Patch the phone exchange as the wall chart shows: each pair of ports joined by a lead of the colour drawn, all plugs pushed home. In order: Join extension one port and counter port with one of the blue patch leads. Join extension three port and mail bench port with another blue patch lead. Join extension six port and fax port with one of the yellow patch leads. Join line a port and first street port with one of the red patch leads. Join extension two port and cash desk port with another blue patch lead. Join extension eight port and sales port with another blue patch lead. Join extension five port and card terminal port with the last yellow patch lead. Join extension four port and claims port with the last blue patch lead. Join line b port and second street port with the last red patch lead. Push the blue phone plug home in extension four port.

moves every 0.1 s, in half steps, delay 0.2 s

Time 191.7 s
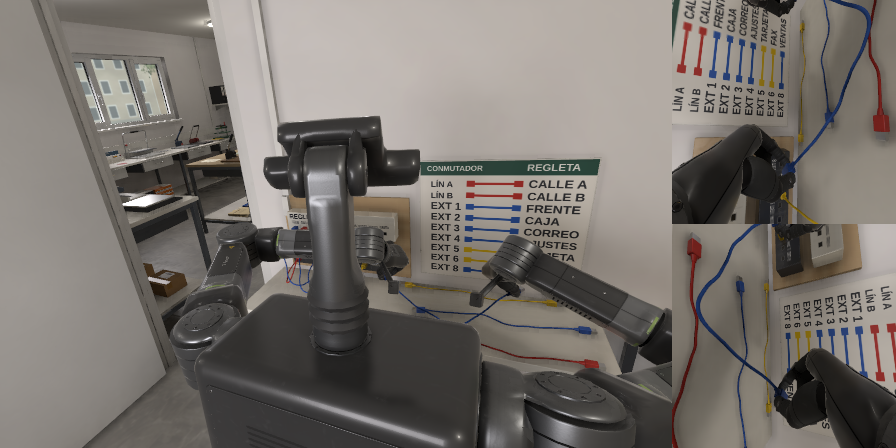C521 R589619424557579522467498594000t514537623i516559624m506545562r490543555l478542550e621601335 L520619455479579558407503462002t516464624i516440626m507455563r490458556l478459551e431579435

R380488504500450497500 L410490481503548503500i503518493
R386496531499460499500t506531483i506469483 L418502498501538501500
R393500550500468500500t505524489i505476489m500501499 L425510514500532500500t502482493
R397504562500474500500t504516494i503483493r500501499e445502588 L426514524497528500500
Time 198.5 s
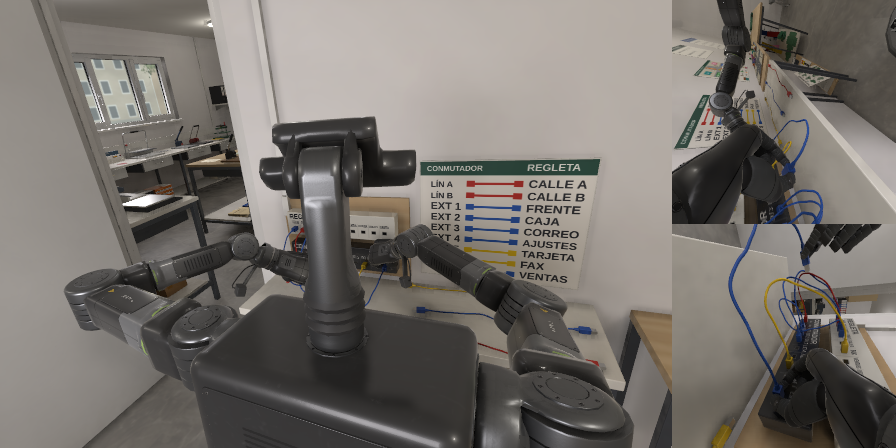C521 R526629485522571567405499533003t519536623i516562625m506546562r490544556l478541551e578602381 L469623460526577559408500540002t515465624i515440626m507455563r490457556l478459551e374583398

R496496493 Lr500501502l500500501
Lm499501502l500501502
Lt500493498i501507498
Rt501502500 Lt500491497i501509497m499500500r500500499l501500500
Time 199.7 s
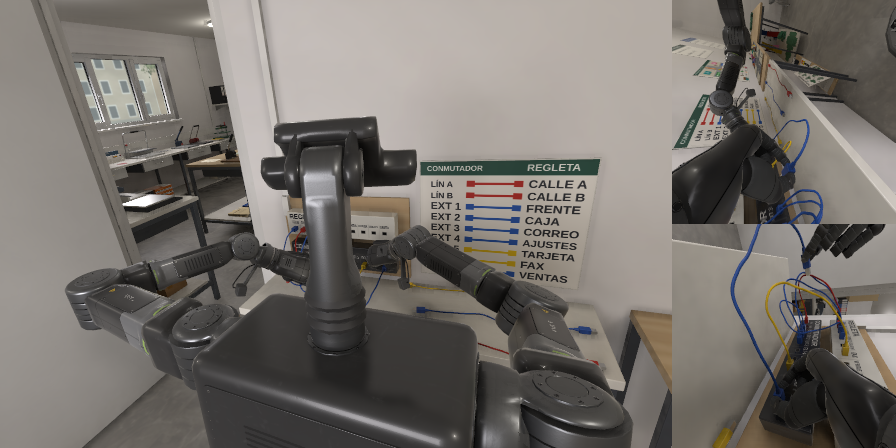C521 R525629484523571567406499533005t519534623i517561625m506546562r490544556l478541551e579603381 L469623460526577559408500540002t515465624i516440626m506455563r489457557l478458551e374583398

R489454436t500501500m500500501r500499501l500500501
R489454416500504500500t498495502i499502501m500499505r500498503l501499504 L504490499
R495458402497512500500t497494502i498503501m500498507r500496505l501499503 L516470502
R504460397496520501500t497494502i499503501m500497506r500498506l501498505 L527446508500502500500
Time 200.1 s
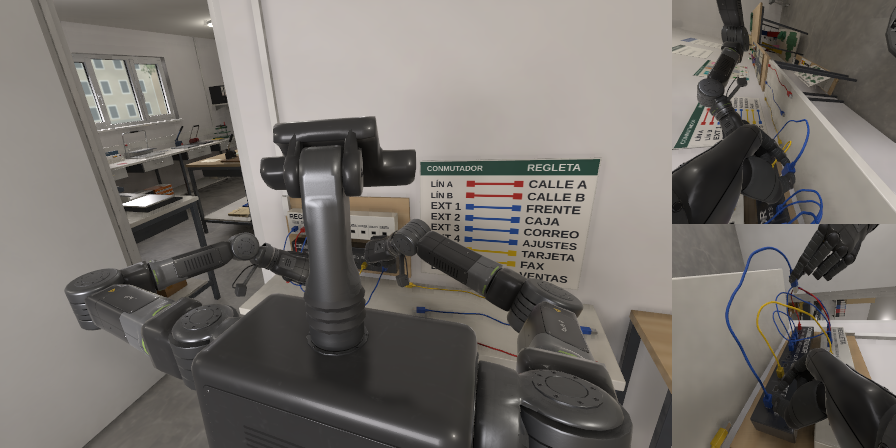C521 R523622477523571567406499533000t519537622i517559624m506546563r490543556l478541551e584601379 L469623460526577559408500540002t515465624i516440626m506455563r489457557l478458551e374583398

R514462393493530504500m500499505l500500503 L541422514
R523462390493538504500i500501500m500500505r500501503l500500503 L550402518e538476552
R525466393491542503500m500501504r500500502l500500502 L553398521e544466555
R524468400491540503500m500500502r500500502 L553406524
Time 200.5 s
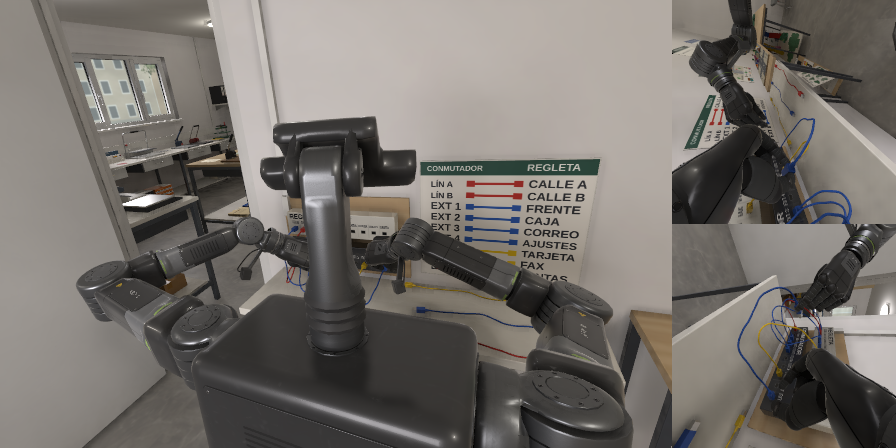C521 R523614456530573562410499544007t516531624i516563625m506543570r490540563l478540556e592600374 L474613462526577558409500541002t515465624i516440626m506455563r489457557l478458551e377581402

R519476421491532503500m500501501r500500502e507478502 L549434534499500501500
R514482448496522501500l501500501 L547464546
R508492473 L544498561497500503500
R503496492497504500500 L542520568496500501500t502488497i501512496m500500499r500500499
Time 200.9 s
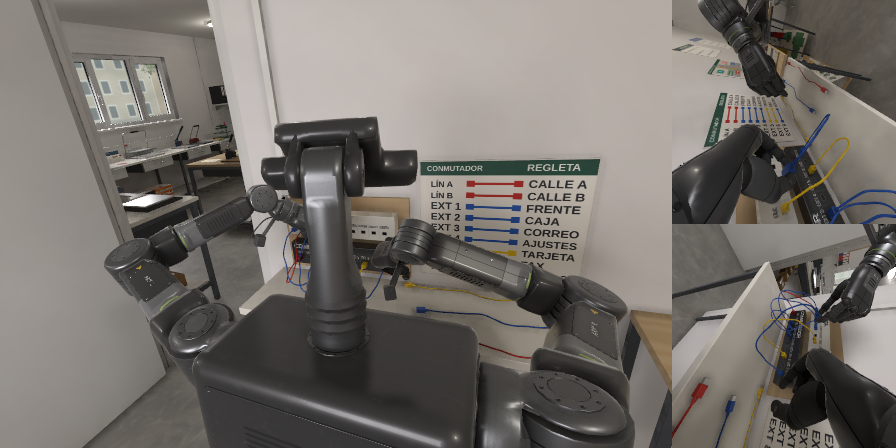C521 R529608435543576548426499567009t516530624i516563625m506543574r490541565l478540558e595597372 L485595469526577558409500541002t515465624i516440626m506455563r489457557l478458551e387575413

Rl500499501 L541528569496500501500t502490497i501511496
L538526563499500501500t502488496i502513495
L530518549t502486495i503514495e546500528
L520512533500500500500t502484494i503516494e535496519
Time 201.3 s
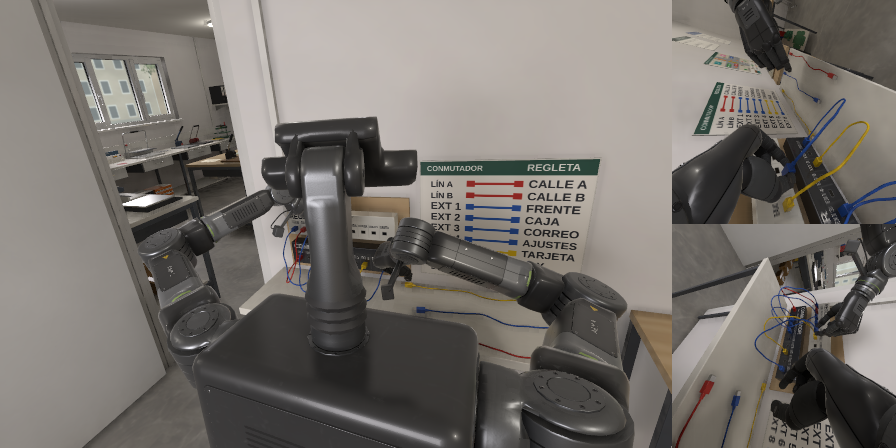C521 R529607434544577546428500569009t516530624i516563625m506544574r490541566l479539559e595596373 L494599483525580555409500541002t516465624i516440626m506455563r490457556l478458551e399574423

L512502516t502482494i502517494
L507500504t501488496i501511496
R502500496 Lt501490497i501510497
hold
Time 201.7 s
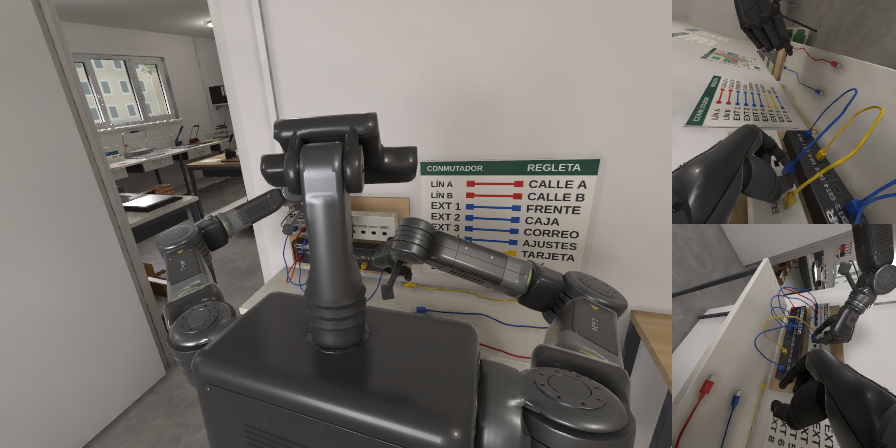C521 R529607433544577546428500569009t516530624i516563625m506544574r490541566l479539560e595595372 L498602489525580554409501541002t516464624i516440625m506455563r490457556l478458551e406574427

Lt501491497
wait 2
L503498500500502500500
L506498506499502499500t501486495i502514495
L510498507500502497500t501485495i502516495
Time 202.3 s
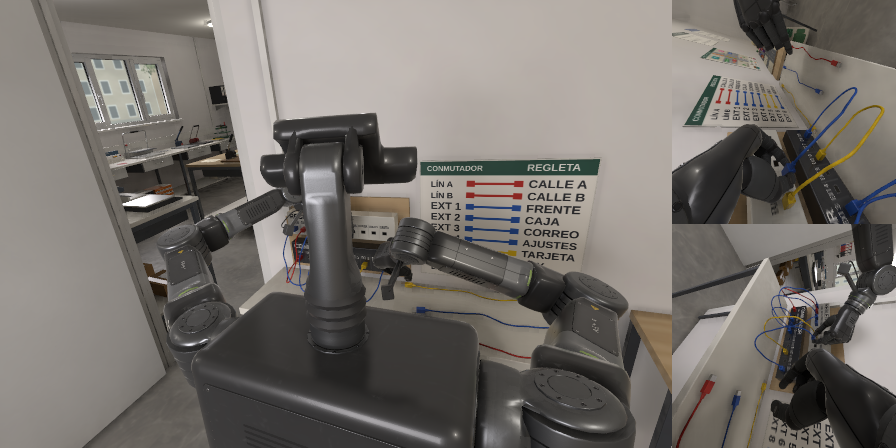C521 R529607433544577546428500569009t516530624i516563625m506544574r490541566l479539560e595595372 L498602489525580555409500541002t516465624i516440626m506455563r490457556l478458551e407574427

L511498509500502497500t502484495
L510498507i503516494
L510500507
L510500504
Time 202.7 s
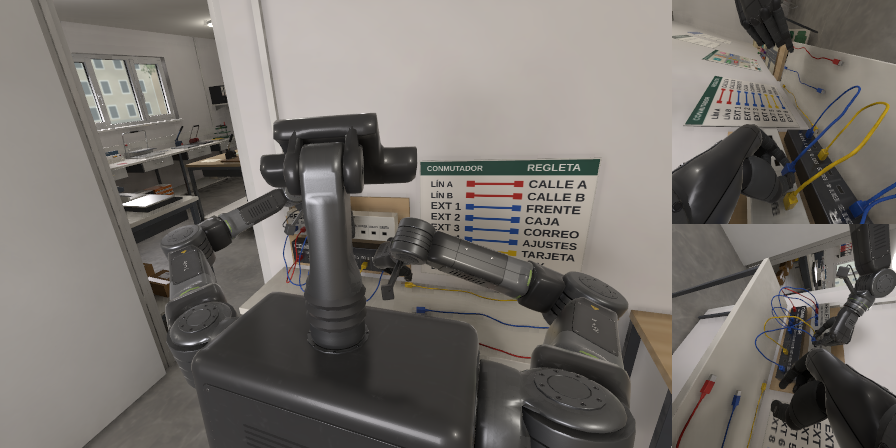C521 R529607433544577546428500569009t516530624i516563625m506544574r490541566l479539560e595595372 L499602491527580554410502543002t515464624i515440626m506455562r490457556l478458551e409575428

L508498506503502500500
L503494506504506499500
L500492508506508497500t500482494i502517494
L500494508506508497500t501479492i503520492
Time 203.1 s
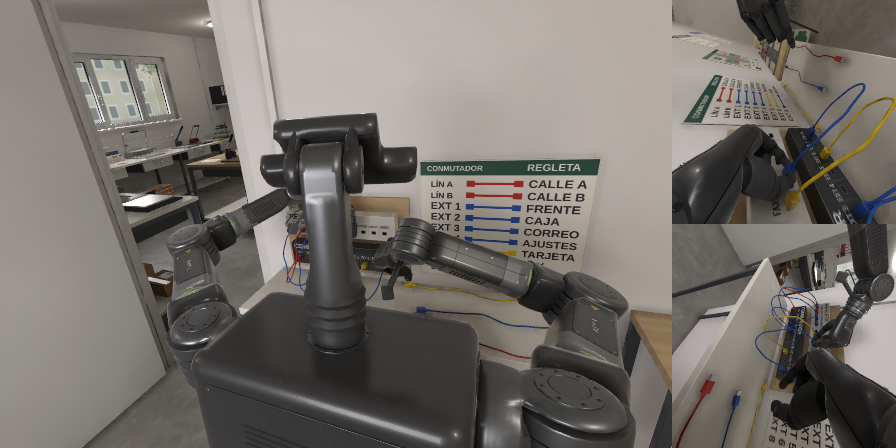C521 R529607433544577546428500569009t516530624i516563625m506544574r490541566l479539560e595595372 L501602493527580554410502543002t516464624i516441626m506455562r490457556l478458551e411575429

L500494508506506497500t501476490i504524490
Lt502473488i505527488
Lt502470486i505530485
Lt503468484i507533483
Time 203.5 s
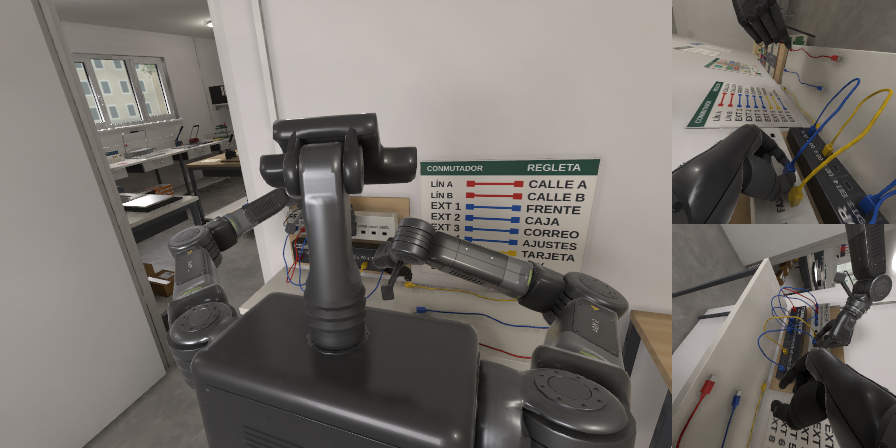C521 R529607433544577546428500569009t516530624i516563625m506544574r490541566l479539560e595595372 L501602494531578555412502548001t516464624i516440626m506455562r490457556l478458551e412577430

L501496501
Li506533482
L503496503504500499500
L503496506506500497500
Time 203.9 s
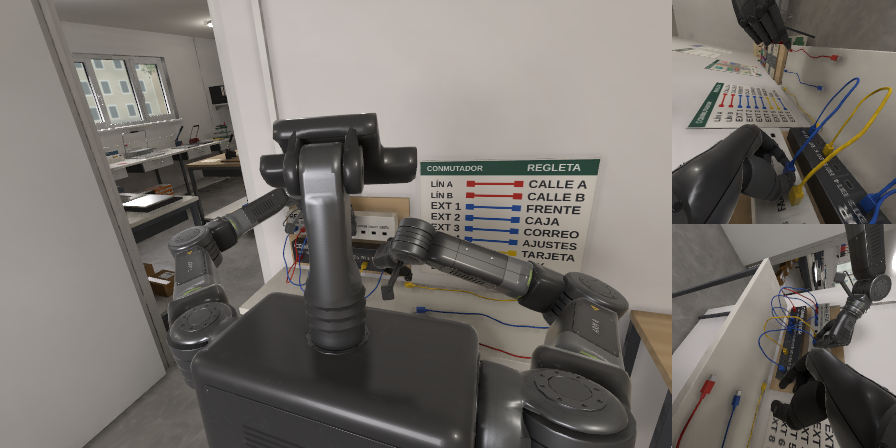C521 R529607433544577546428500569009t516530624i516563625m506544574r490541566l479539560e595595372 L501602494532577555413502549000t517463624i516440626m506455562r490457556l478458551e412577430

L503498509510498496500
L505498514511498495500
L505498517511498495500
L508498520509498495500
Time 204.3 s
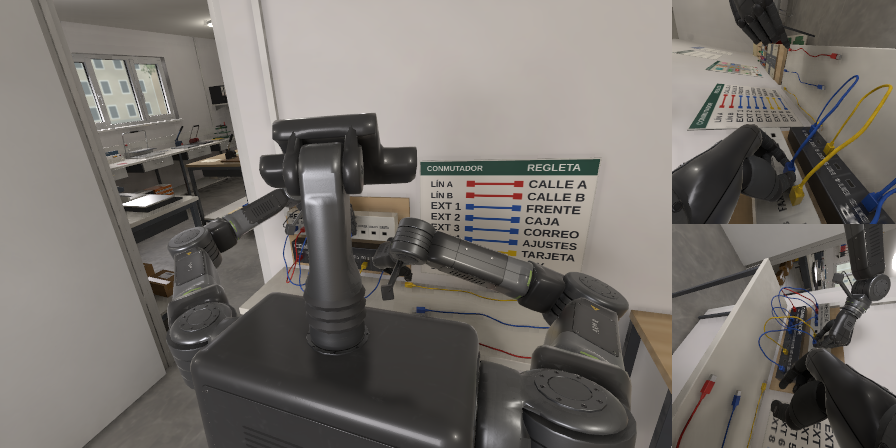C521 R529607433544577546428500569009t516530624i516563625m506544574r490541566l479539560e595595372 L501602495533575557413502549000t517463624i516440625m506455562r490457556l478458551e411577429

L505498517
Lt499469484
L505500514
hold
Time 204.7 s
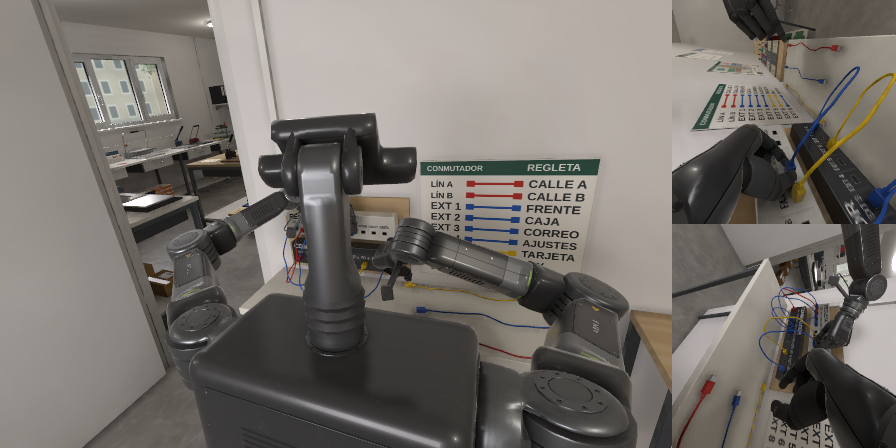C521 R529607433545577546428500569009t516530624i516563625m506544574r490541566l479539560e595595372 L502601496535572560413502549000t519462623i516440626m506455562r490457556l478458551e411579429

hold
L504500507t498484494i503518493
L501500501t500501500i500501500
L502498496i500499500
L500498492t500501500i499499500
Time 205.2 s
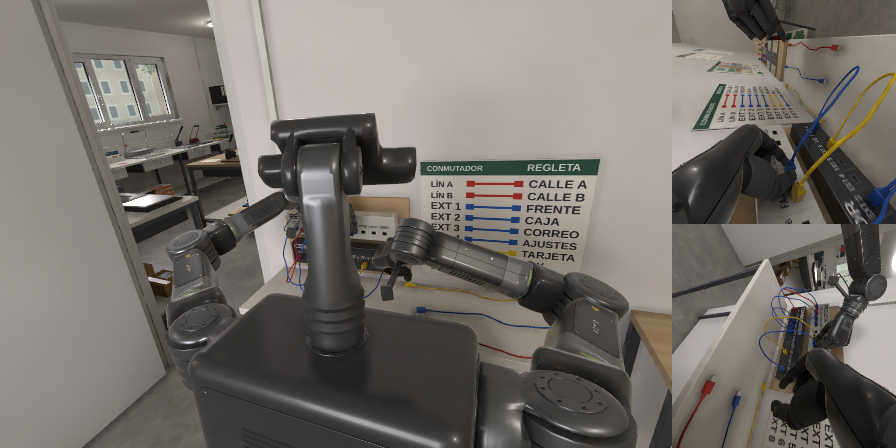C521 R529607433545577546428500569009t516530624i516563625m506544574r490541566l479539560e595595372 L502601496535571561413502548000t519463623i516439626m506455562r490457556l478458551e411579429

L500498489t500501500i500498500
Lt500502500i500498500
hold
Lt501501499
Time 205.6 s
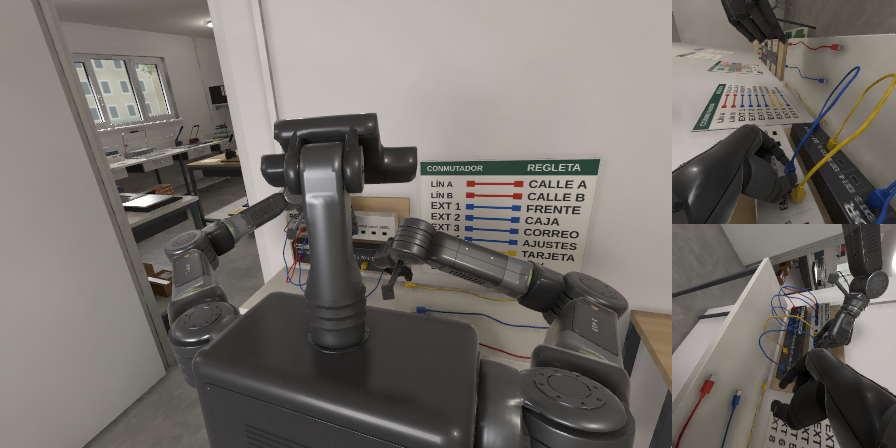C521 R530607434544577546428500569009t516530624i516563625m506544574r490541566l479539560e595595372 L502601496535571561412502548004t518465624i516438626m506455562r490457556l478458551e409579429

hold
Lt502501499
hold
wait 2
L499494496t502501501
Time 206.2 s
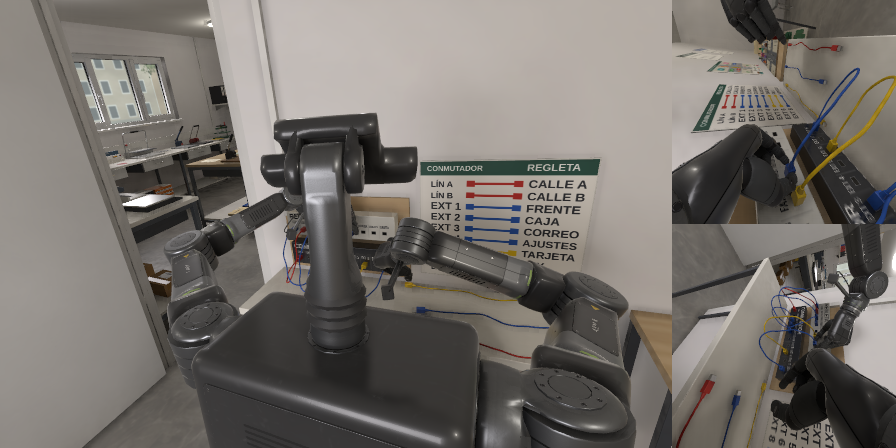C521 R529607433544577546428500569009t516530624i516563625m506544574r490541566l479539560e595595372 L502601495535571561412502548006t519467623i516436626m506455562r490457556l478458551e409579428

L497488491
L493478484
L486468474t500501501m500500501r500500501
L476460457t497502501m500500502r500501502l500501504e466480482
R504498496 L467458443t496502501m500501507r500502506l500501503e455478473
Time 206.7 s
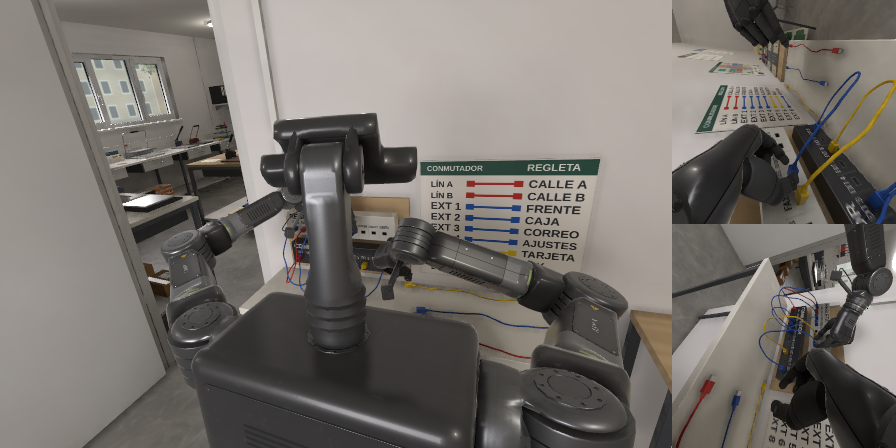C521 R529607433544577546428500569009t516530624i516563625m506544574r490541566l479539560e595595372 L500599493535571561412502548007t520468623i516436626m506455562r490457556l478458551e408578428

R520498489500504500500 L469468427499492501500t496501500i499501499m500501505r500501504l501502506
R541498483501508499500 L478482416499482501500t497501500m500501507r501503504
R570506472500512500500 L498514411494468503500m500500505r500502503l500500503
R589504465501514501500 L516528413494460503500m500500505r500501503l500500502
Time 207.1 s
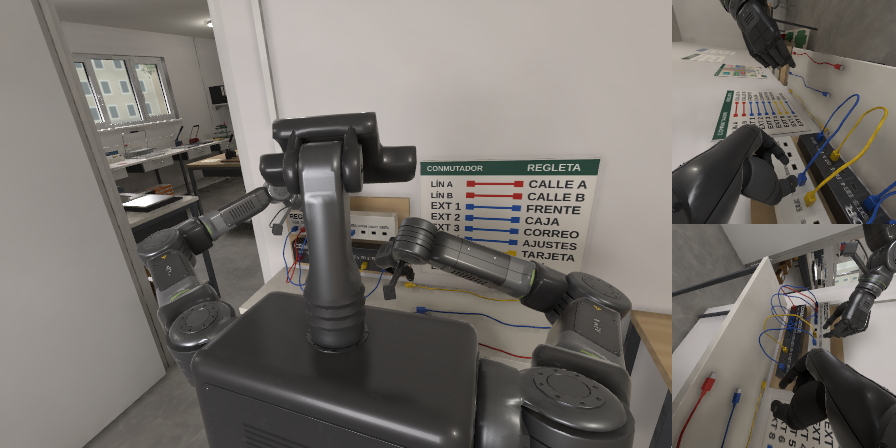C521 R532607432545577545429500571009t516530624i516563625m506544574r490541566l479539560e596595372 L494592482532571562410502545008t516469624i515436625m506456568r490459561l478460556e399574422

R601504462500518500500 L532542412494456503500m500500502r500500502
R606504460500518500500 L536546413494452503500m500500502e518500513
R601504462500518500500 L535546420493452501500r500499502l501500501
R600504463500518500500 L534546426493452501500e561518544
